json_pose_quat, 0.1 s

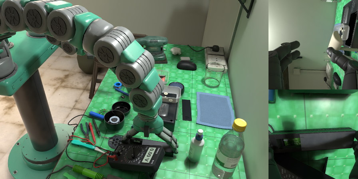R 760 -430 15, 6 3 -100, 100 2 6, 126, tips 0 -87 137, 12 88 137, -12 88 138. L 625 -165 203, 98 -21 -1, -1 0 -100, 57, tips 0 38 145, 12 -37 146, -12 -37 147. Camera 811 -951 657, -15 78 -61, 98 19 0
{"right": {"position": [0.760, -0.430, 0.015], "rotation": [0.009, 0.698, 0.715, 0.033], "gripper": 0.126, "thumb": [0.000, -0.087, 0.137], "index": [0.012, 0.088, 0.137], "middle": [-0.012, 0.088, 0.138]}, "left": {"position": [0.625, -0.165, 0.203], "rotation": [0.444, -0.447, 0.552, -0.547], "gripper": 0.057, "thumb": [0.000, 0.038, 0.145], "index": [0.012, -0.037, 0.146], "middle": [-0.012, -0.037, 0.147]}}

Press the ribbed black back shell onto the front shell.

{"right": {"position": [0.760, -0.430, 0.006], "thumb": [0.000, -0.065, 0.146], "index": [0.012, 0.069, 0.146], "middle": [-0.012, 0.068, 0.146]}, "left": {"gripper": 0.058}}
